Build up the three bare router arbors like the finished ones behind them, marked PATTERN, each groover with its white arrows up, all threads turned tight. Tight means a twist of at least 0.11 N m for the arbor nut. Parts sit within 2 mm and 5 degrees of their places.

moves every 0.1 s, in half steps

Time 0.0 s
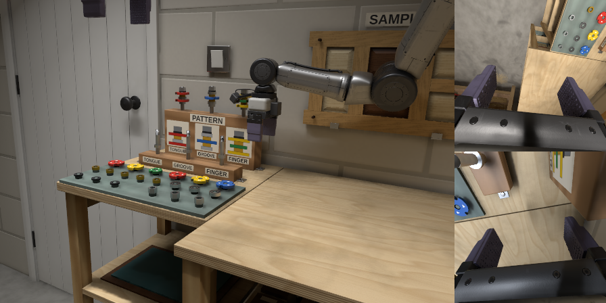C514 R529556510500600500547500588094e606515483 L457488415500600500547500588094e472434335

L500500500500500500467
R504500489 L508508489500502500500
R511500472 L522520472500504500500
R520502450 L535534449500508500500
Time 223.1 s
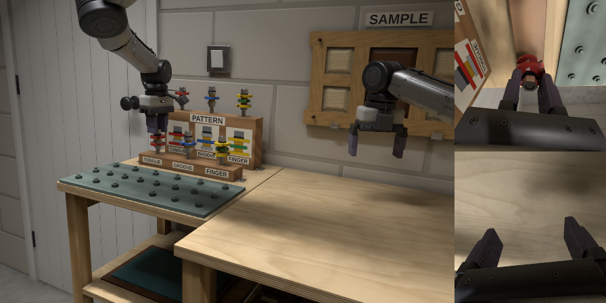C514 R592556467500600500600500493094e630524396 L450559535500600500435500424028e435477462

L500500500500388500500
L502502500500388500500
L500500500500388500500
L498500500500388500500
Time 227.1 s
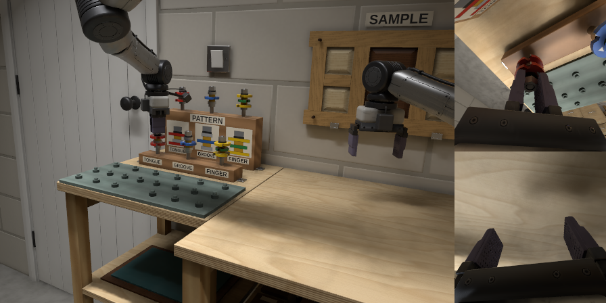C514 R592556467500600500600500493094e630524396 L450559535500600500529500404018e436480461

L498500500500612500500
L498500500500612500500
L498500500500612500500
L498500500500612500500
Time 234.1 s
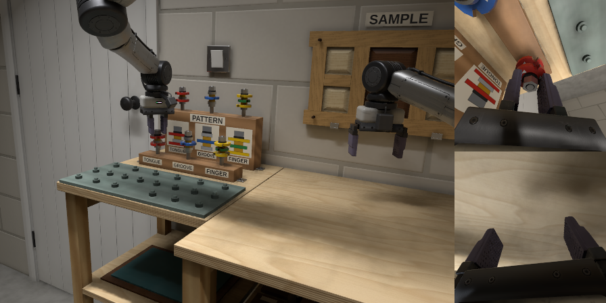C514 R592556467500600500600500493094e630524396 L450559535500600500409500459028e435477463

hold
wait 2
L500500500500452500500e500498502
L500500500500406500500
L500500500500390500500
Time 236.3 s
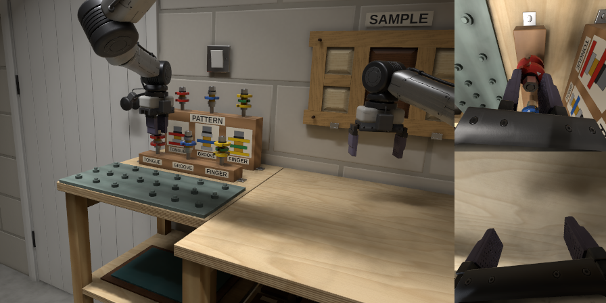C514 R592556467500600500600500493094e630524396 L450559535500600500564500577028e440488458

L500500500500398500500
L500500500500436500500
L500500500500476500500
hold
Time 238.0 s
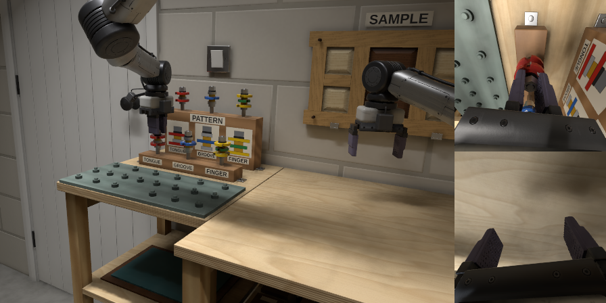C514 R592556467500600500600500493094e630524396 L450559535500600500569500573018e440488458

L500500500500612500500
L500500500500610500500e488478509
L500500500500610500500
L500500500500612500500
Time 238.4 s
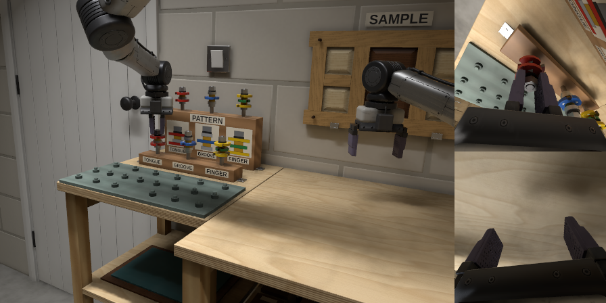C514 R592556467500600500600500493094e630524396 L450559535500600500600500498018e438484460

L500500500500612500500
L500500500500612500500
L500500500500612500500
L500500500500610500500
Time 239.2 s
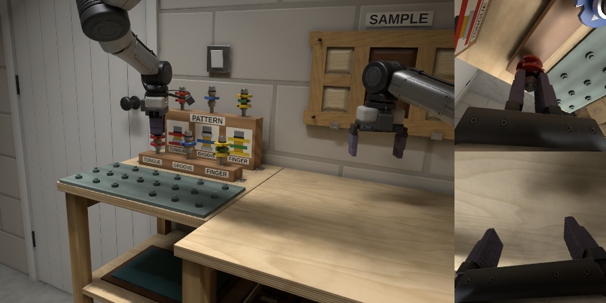C514 R592556467500600500600500493094e630524396 L450560535500600500487500401018e435479462

L498500500500610500500
L498500500500612500500
L498500500500612500500
L498500500500604500500e496486508
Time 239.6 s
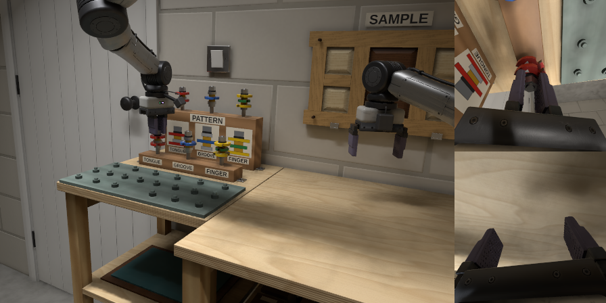C514 R592556467500600500600500493094e630524396 L450560535500600500419500441019e435477463

L498500500500566500500
L500500500500526500500
hold
hold
L500500498500502500512
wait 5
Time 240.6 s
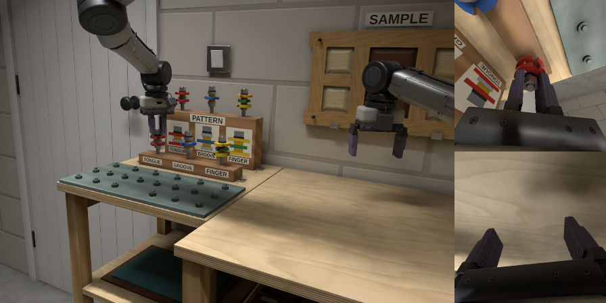C514 R592556467500600500600500493094e630524396 L450560535500600500409500458020e434476464

hold
hold
hold
hold
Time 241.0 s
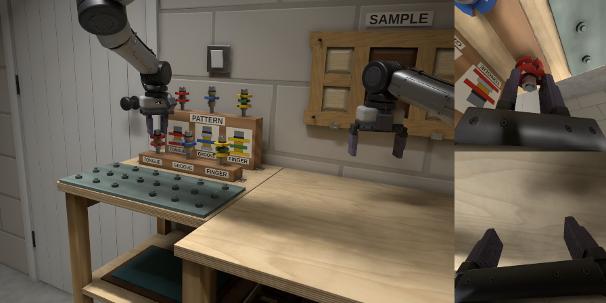C514 R592556467500600500600500493094e630524396 L450560535500600500409500459032e434476464

hold
hold
L498480498500484500528
L496460492500468500500
L485444475500462500500
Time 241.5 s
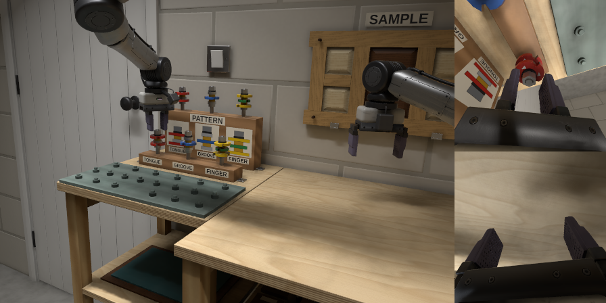C514 R592556467500600500600500493094e630524396 L450557534500600500412500452032e432474462

L478436455498460500500
L467438439498460500500
L461446430500462500500
L459460424500462500500
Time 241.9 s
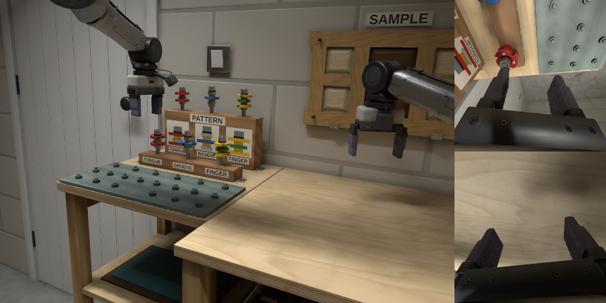C514 R592556467500600500600500493094e630524396 L444544524500600500430500428060e422462451

L461470428500462500500
L471478441500460498500
L478486459500464498500
L489494480498478500500
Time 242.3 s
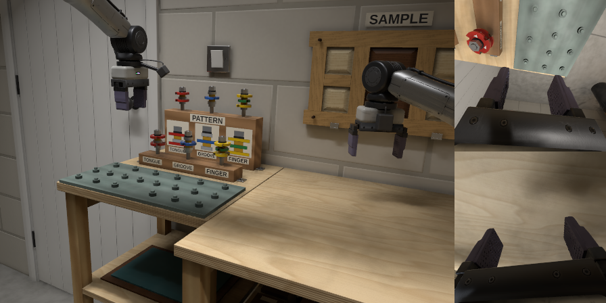C514 R592556467500600500600500493094e630524396 L436537509500600501457501410060e415450441

hold
L500500500
hold
hold
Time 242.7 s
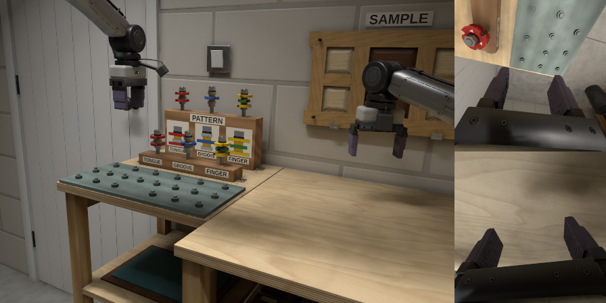C514 R592556467500600500600500493094e630524396 L436537508500600500460500408060e415450441

hold
hold
hold
hold
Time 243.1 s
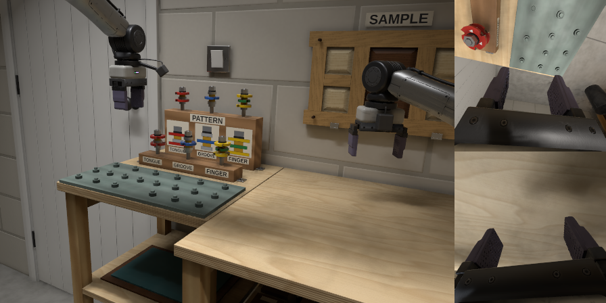C514 R592556467500600500600500493094e630524396 L436537508500600500460500408060e415450441

hold
hold
hold
hold
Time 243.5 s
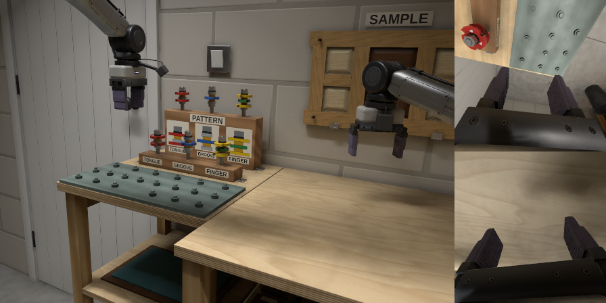C514 R592556467500600500600500493094e630524396 L436537508500600500460500408060e415450441

done
